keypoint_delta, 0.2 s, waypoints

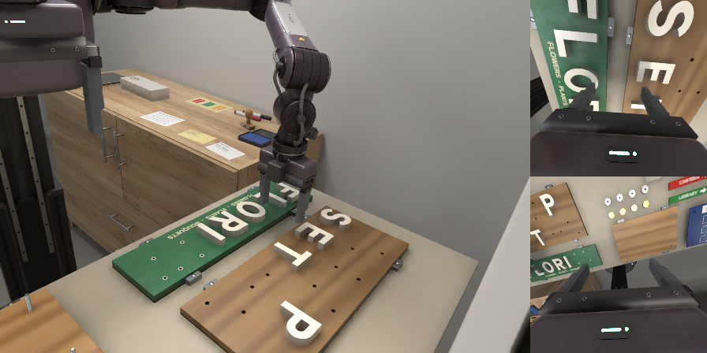R -221 157 360, 0 100 0, -76 0 -65, 110. L 71 422 677, 0 100 -1, 77 0 -64, 84. Base. Camera 479, 4 46 89, 100 -9 0

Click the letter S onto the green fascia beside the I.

R500500500499500500500500500 L548500516502500501502501501 B500500500
